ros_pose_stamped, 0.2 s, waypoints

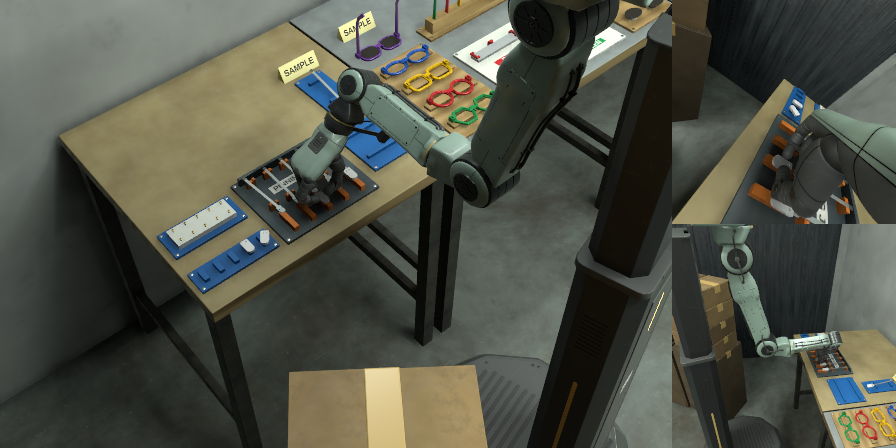R 525 26 14, 0 0 -100, 29 96 0, 4, tips 22 40 128, 24 72 130, 8 54 76, -13 51 67. Base. Camera -288 944 1324, 43 -50 -75, -80 -60 -5
pose: {position: {x: 0.5255, y: 0.0261, z: 0.0144}, orientation: {x: 0.149, y: 0.989, z: 0.000, w: 0.002}}
gripper: {position: 0.0036}
thumb: {thumb_x: 0.0221, thumb_y: 0.0400, thumb_z: 0.1284}
index: {index_x: 0.0242, index_y: 0.0719, index_z: 0.1305}
middle: {middle_x: 0.0080, middle_y: 0.0536, middle_z: 0.0763}
ring: {ring_x: -0.0134, ring_y: 0.0514, ring_z: 0.0673}
base: {forward: 0.0000, left: 0.0000, turn_left: 0.000}

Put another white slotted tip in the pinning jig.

pose: {position: {x: 0.5312, y: 0.0232, z: 0.0133}, orientation: {x: 0.149, y: 0.989, z: -0.001, w: 0.002}}
gripper: {position: 0.0000}
thumb: {thumb_x: 0.0226, thumb_y: 0.0449, thumb_z: 0.1264}
index: {index_x: 0.0250, index_y: 0.0670, index_z: 0.1284}
middle: {middle_x: 0.0080, middle_y: 0.0531, middle_z: 0.0768}
ring: {ring_x: -0.0133, ring_y: 0.0510, ring_z: 0.0675}
